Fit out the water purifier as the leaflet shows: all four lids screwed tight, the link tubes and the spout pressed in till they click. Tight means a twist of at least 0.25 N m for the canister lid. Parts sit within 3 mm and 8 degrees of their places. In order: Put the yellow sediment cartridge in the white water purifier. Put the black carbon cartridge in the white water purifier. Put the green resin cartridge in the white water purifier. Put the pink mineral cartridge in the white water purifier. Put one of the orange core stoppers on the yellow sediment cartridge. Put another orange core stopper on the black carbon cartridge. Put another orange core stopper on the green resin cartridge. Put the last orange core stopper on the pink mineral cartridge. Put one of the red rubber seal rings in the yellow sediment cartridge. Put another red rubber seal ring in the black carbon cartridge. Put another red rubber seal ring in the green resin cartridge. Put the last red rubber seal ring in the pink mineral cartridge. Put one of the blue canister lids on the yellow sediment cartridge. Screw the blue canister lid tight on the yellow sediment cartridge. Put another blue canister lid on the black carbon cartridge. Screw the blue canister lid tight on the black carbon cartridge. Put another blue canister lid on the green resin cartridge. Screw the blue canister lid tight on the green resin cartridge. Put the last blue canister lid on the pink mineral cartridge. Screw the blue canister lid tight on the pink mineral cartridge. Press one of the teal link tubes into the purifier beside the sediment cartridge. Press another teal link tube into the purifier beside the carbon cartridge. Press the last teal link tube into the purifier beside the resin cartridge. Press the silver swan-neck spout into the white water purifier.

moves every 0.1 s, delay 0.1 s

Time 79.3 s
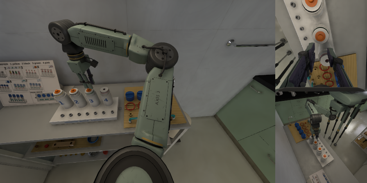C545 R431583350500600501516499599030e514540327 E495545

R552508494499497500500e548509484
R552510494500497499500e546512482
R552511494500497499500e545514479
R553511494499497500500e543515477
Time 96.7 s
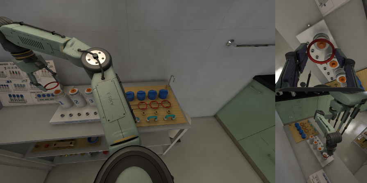C545 R376582347500600500542500591066e461544325 E495545

R501527501e506508506
R500525500
R500520500
R500514500
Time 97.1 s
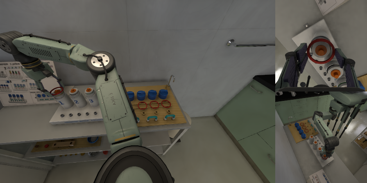C545 R376593347500600500542500591066e463548328 E495545

R500512500
R500512500
R500510500
R500507500
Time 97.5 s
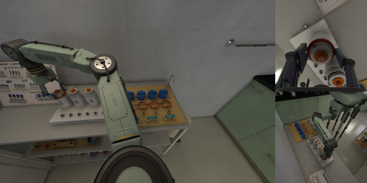C545 R376599347500600500542500591066e464551329 E495545

hold
hold
R500502500500500500514
R500502500500500500510
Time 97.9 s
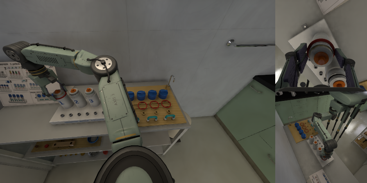C545 R376601347500600500542500591066e464552330 E495545

hold
hold
hold
hold
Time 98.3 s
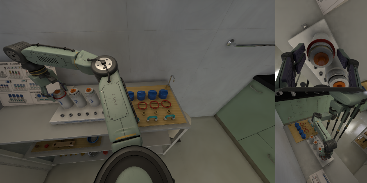C545 R376601347500600500542500591076e464552330 E495545

R500495500
R500486500
R503476500500500500505e500486495
R507466500500501500500e502481494
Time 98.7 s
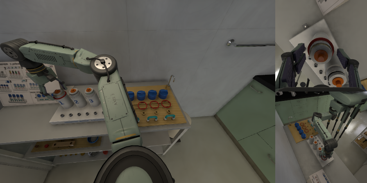C545 R376597347500600500542500591076e464551329 E495545

R517467501500502500500e513483497
R531478500500502500497e529486503
R543489501500502500500e543490507
R549495501499502500500e550493507
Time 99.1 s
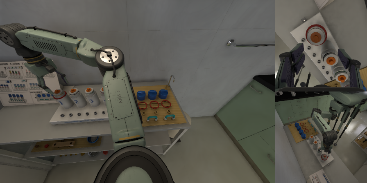C545 R386585347500600501544500590079e471543328 E495545

R553498501499503499500e553495504
R552500501499503499500e551496501
R553501501499503499500e552498498
R554501500499503500500e551499495
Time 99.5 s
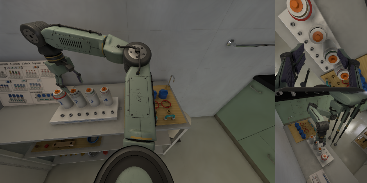C545 R409585348500600500548500588078e493541330 E495545

R554501500499503499500e551500492
R552500501500503499500e547501490
R552501501499504499500e548503487
R554503501499504499500e547505485
